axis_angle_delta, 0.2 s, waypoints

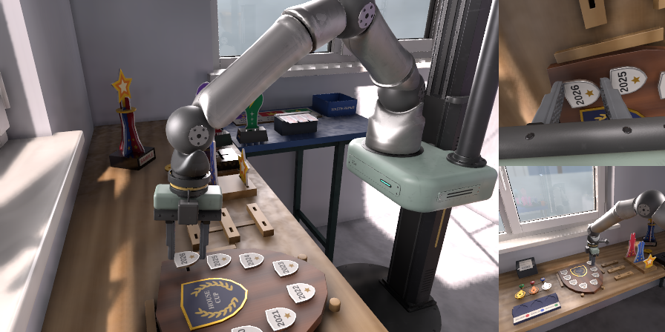R 662 238 48, 11 5 -99, -98 18 -10, 44. Camera 717 773 444, -28 -87 -40, -95 31 -1

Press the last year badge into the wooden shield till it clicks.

position: 0.0 0.1 -0.7; gripper: 3.4
